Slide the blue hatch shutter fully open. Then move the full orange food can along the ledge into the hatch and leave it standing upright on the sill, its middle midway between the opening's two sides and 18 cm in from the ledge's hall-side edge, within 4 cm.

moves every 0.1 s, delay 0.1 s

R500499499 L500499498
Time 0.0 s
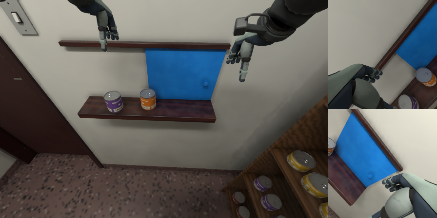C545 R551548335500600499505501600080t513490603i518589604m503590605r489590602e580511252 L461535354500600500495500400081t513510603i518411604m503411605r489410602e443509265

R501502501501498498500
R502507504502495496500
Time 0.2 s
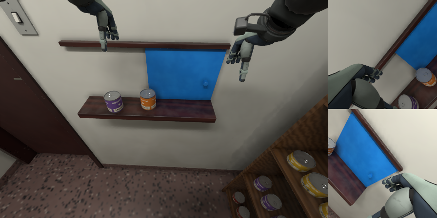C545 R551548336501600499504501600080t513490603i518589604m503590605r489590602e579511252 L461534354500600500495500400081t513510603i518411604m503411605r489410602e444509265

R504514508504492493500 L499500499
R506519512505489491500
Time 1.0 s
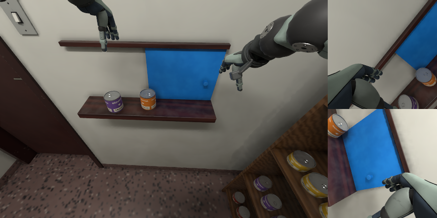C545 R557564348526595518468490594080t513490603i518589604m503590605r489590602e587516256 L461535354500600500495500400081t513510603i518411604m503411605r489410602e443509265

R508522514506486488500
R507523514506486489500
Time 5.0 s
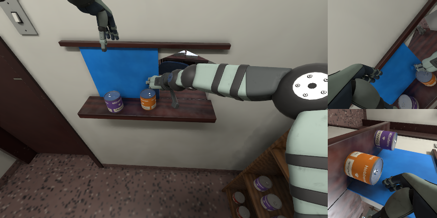C545 R494594377517567572403500523080t513490603i518589604m503591605r489590602e555534290 L461535354500600500495500400081t513510603i518411604m503411605r489410602e444509264

R488499499
Rm500503499
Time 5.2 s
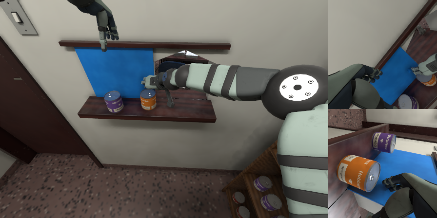C545 R491593378516567572402501522080t513490603i518589604m503589605r489590602e554536291 L461535354500600500495500400081t513510603i518411604m503411605r489410602e444509264

hold
R497500499m500507499
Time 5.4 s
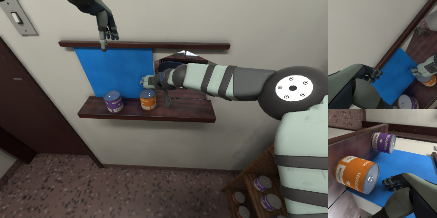C545 R490593378516567572402500522080t513490603i518589604m503587606r489589603e553536292 L461534354500600500495500400081t513510603i518411604m503411605r489410602e443509265

Rr500502499
R498500498m500508498
R500500493m500509498r500503499
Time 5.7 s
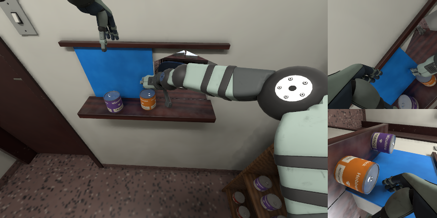C545 R490593378516567572402500522080t513490603i518589604m503587606r489588603e553536292 L461535354500600500495500400081t513510603i518411604m503411605r489410602e443509265

R500500487m500509498r500503499
R494499478m501508498
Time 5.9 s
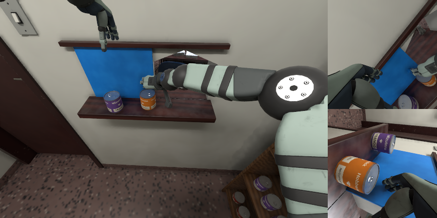C545 R490594377516567572402500522080t513490603i518589604m503588605r489589602e553535291 L461535354500600500495500400081t513510603i518411604m503411605r489410602e443509264

R488499471m500498500r501503500
R479501471m500495501r501500500
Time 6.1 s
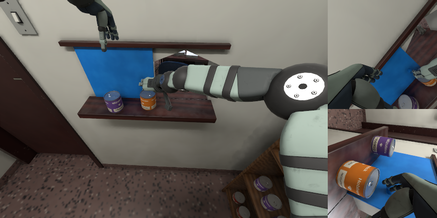C545 R488593371516567572402500522080t513490603i518589604m503595604r489591602e554532288 L461535354500600500495500400081t513510603i518411604m503411605r489410602e444509264

R474506477r500499501
R482517493m500497501 L500500499
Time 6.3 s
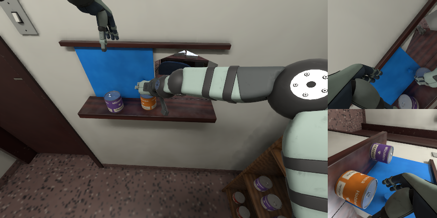C545 R483594366516567572402500521080t513490603i518589604m503592605r490591602e550531288 L461534354500600500495500400081t513510603i518411604m503411605r489410602e444509265

R496526509
R504527517r500499500
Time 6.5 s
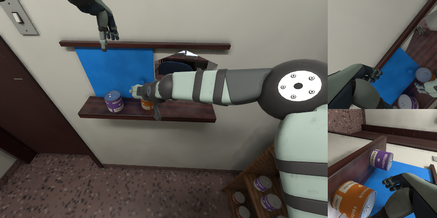C545 R480598366516567572402500522080t513490603i518589604m503590605r489591602e548534291 L461535354501600500495500400081t513510603i518411604m503411605r489410602e444509265

R506522516e500521514
R505514512 L502499498
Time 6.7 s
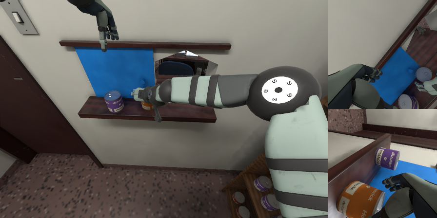C545 R481604369517567572402501522080t513490603i518589604m503590605r489590602e548538293 L461535354500600500495500400081t513510603i518411604m503411605r489410602e444509264

R503508508
R502503503
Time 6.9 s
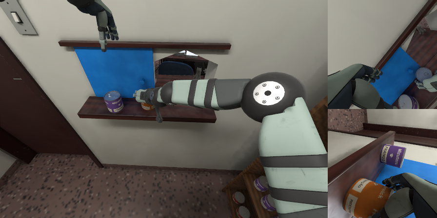C545 R481607371516567572402500522080t513490603i518589604m503590605r490590602e548540293 L461535354500600500495500400081t513510603i518411604m503411605r489410602e443509264

hold
hold
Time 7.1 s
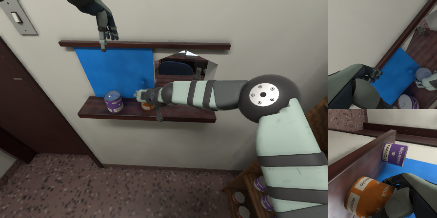C545 R482608373516567572402500522080t513490603i518589604m503590605r490590602e548541294 L461535354500600500495500400081t513510603i518411604m503411605r489410602e443509264

hold
hold
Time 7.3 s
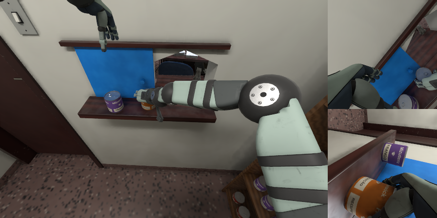C545 R482608373516567572402500522080t513490603i518589604m503590605r490590602e548541294 L461535354500600500495500400081t513510603i518411604m503411605r489410602e444509264

hold
hold
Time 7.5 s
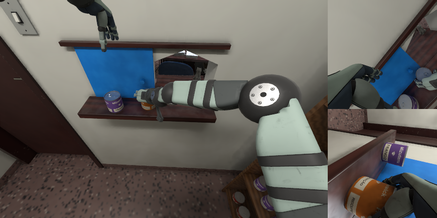C545 R482608373516567572402500522080t513490603i518589604m503590605r490590602e548541294 L461535354500600500495500400081t513510603i518411604m503411605r489410602e443509264

R502499498 L501499498
hold
hold
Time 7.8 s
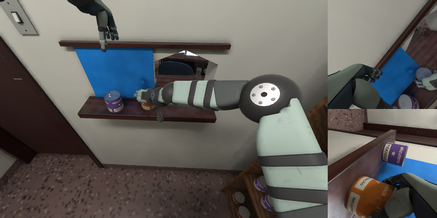C545 R482608373516567572402500522080t513490603i518589604m503590605r490590602e548541294 L461535354500600500495500400081t513510603i518411604m503411605r489410602e444509264

hold
Rt500507501i500497501m500496500r500497500
Rt500509501i500493501m500493500r500493500
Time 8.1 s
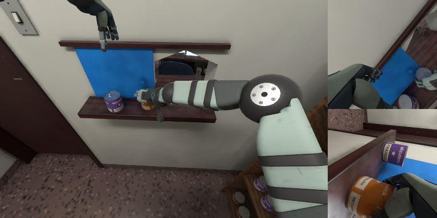C545 R482608373516567572402500522080t513491604i518589604m503589605r490589602e548541294 L461535354500600500495500400081t513510603i518411604m503411605r489410602e444509264

Rt500508501i500490501m500490500r500491500
Rt500506500i500495500m500495500r500496500
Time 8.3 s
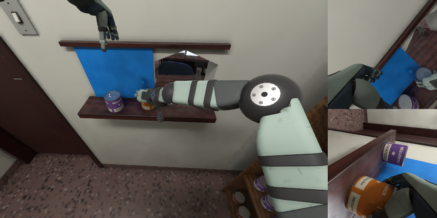C545 R482608373516567572402500522075t513497604i518584605m503585605r490585602e548541294 L461535354500600500495500400081t513510603i518411604m503411605r489410602e444509264

R501499499i500502500m500495500r500496500
Rt500508501i500497501m500499500r500495500
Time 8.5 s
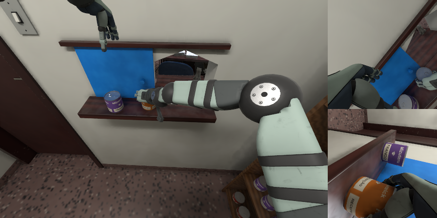C545 R482608373516567572402500522071t513498604i518582605m503582605r490582602e548541294 L461535354500600500495500400081t513510603i518411604m503411605r489410602e444509264

Rt500521500i499488501m500494500
Rt501533498i499480501m500490500
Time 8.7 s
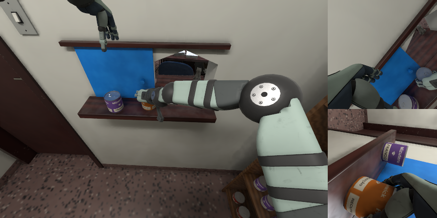C545 R482608373516567572402500522069t513499604i518581606m503582605r490580602e548541294 L461535354500600500495500400081t513510603i518411604m503411605r489410602e444509264

R501497498i499483501r500496500
R503493496i500484500m500490500
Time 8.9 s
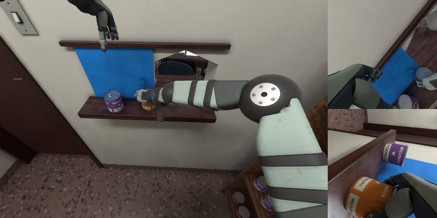C545 R482608373516567572402501522067t513500605i517580606m503581605r489580602e548541294 L461535354500600500495500400081t513510603i518411604m503411605r489410602e444509264

R504489495t500529498m500491500
R504487494t499530497r500495500
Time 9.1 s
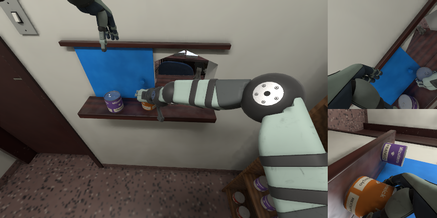C545 R483606372516567572402500522067t514500605i518580606m503581605r489580602e549539293 L461535354500600500495500400081t513510603i518411604m503411605r489410602e444509264

R503490494
R502494496t499529498
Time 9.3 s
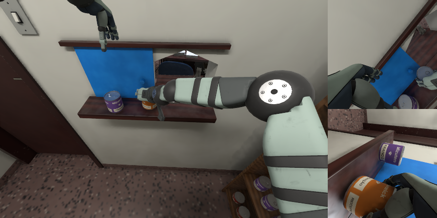C545 R483604371516567572402500522067t514501605i518580605m503581605r489579602e550538292 L461535354500600500495500400081t513510603i518411604m503411605r489410602e444509264

hold
Rt498527498i500485501r501496500
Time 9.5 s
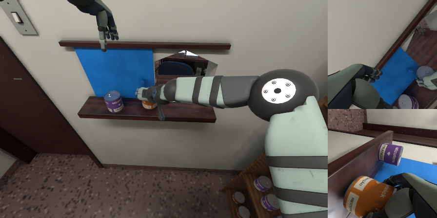C545 R484604371516567572402500522067t514500605i518580605m503581605r489579602e550537292 L461535354500600500495500400081t513510603i518411604m503411605r489410602e444509264

hold
R505498498
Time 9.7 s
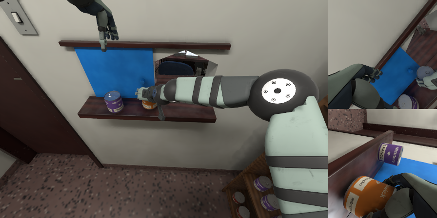C545 R484604371516567572402500522067t514500605i518580605m503581605r490579602e550537292 L461535354500600500495500400081t513510603i518411604m503411605r489410602e444509264

R512498497
R525498497
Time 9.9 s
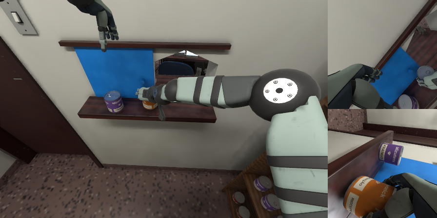C545 R486604370516567572402500522067t514500605i518580606m503581605r490580602e552537292 L461535354500600500495500400081t513510603i518411604m503411605r489410602e444509264

R541498497
R552497498e542498494
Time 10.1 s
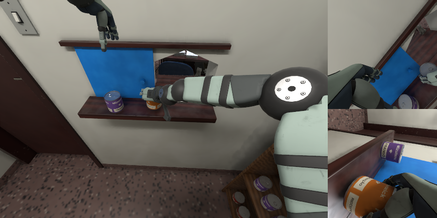C545 R491604370516567572402501522067t514500605i518580606m503581605r490580602e555536292 L461535354501600500495500400081t513510603i518411604m503411605r489410602e444509264

R556498500e545501493
R552498509
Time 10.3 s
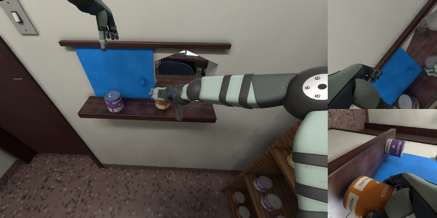C545 R503603370516567572402500522067t514500605i518580606m503581605r490580602e563535290 L461534354500600500495500400081t513510603i518411604m503411605r489410602e444509264

R545499522t497528498
R533500533
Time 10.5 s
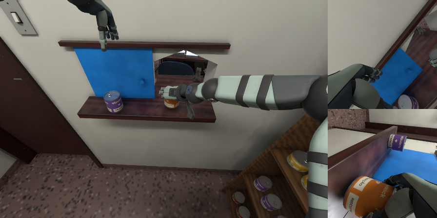C545 R515603375516567572402500522067t514500605i518580606m503581605r490580602e573537289 L461534354500600500495500400081t513510603i518411604m503411605r489410602e443509264

R520500542
R511501543
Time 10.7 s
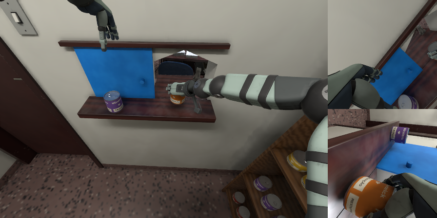C545 R520604384516567572402500522067t513500605i518580606m503581605r490580602e573541291 L461534354500600500495500400081t513510603i518411604m503411605r489410602e443509264

R507503539501500500500
R505504527
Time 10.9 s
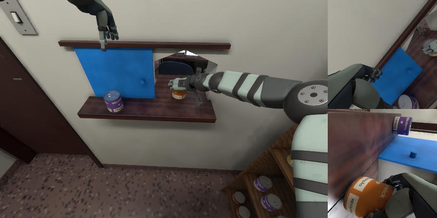C545 R523605393516567572402500522067t513500605i518580606m503581605r490580602e570546295 L461535354500600500495500400081t513510603i518411604m503411605r489410602e444509264

R503506512
R501505502
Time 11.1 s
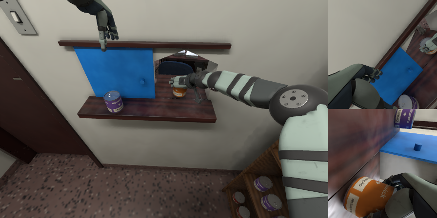C545 R523607397516567572402500522067t513500605i518580606m503581605r490580602e568549296 L461535354500600500495500400081t513510603i518411604m503411605r489410602e443509263

R500502499
hold
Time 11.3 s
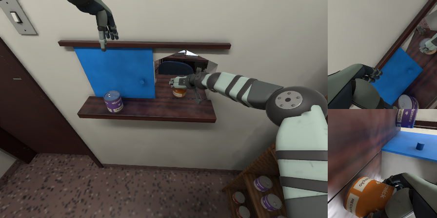C545 R523608397516567572402500522067t513500605i518580606m503581605r490580602e567550297 L461534354500600500495500400081t513510603i518411604m503411605r489410602e443509264

hold
hold
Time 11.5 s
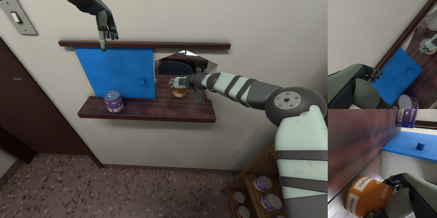C545 R523608397516567572402500522067t513500605i518580606m503581605r490580602e568550297 L461534354500600500495500400081t513510603i518411604m503411605r489410602e443509264

R500498498
hold
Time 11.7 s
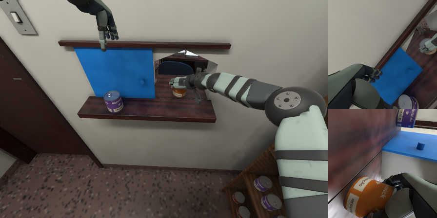C545 R523608397516567572402500522067t513500605i518580606m503581605r490580602e568550297 L461535354500600500495500400081t513510603i518411604m503411605r489410602e443509264

R500497497
hold
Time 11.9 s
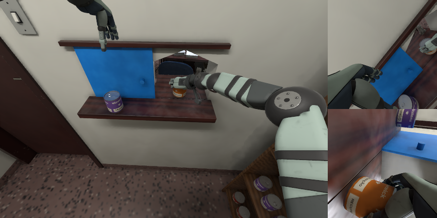C545 R523608397516567572402500522067t513500605i518580606m503581605r490580602e568549297 L461534354500600500495500400081t513510603i518411604m503411605r489410602e443509264

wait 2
R500499499t499514500i500492501m500496500r500497500
Rt501500500i500499500m500499500r500500501
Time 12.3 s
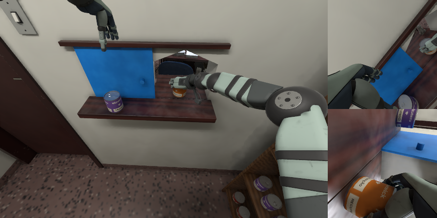C545 R523608397516567572402500522067t513500605i518580606m503581605r490580602e568549297 L461534354500600500495500400081t513510603i518411604m503411605r489410602e443509264

Rt500499500i500501500m500501500r500501500
hold
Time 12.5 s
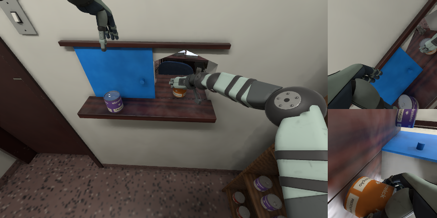C545 R523608397516567572402500522069t514498605i518580605m504581605r490580602e567550297 L461534354500600500495500400081t513510603i518411604m503411605r489410602e443509264

Rt499500500i500501500m500501500r500502500
Ri500501500m500502500r500502500
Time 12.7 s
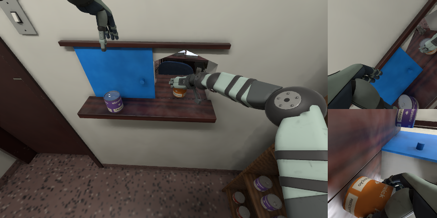C545 R523607397516567573402500522071t514497605i518581605m504582605r490581602e568549297 L461534354500600500495500400081t513510603i518411604m503411605r489410602e443509264

R500500498t499496500i500505500m500505500r500505500
Rt499492498i500507499m500507500r500508500
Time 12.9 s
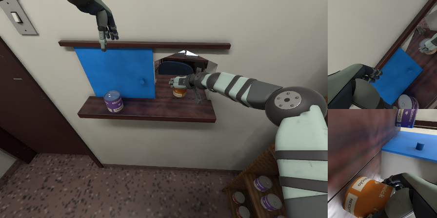C545 R523607397516567573402500522072t513497604i518582605m504583605r490582602e567549297 L461534354500600500495500400081t513510603i518411604m503411605r489410602e443509264

hold
Rt500496499
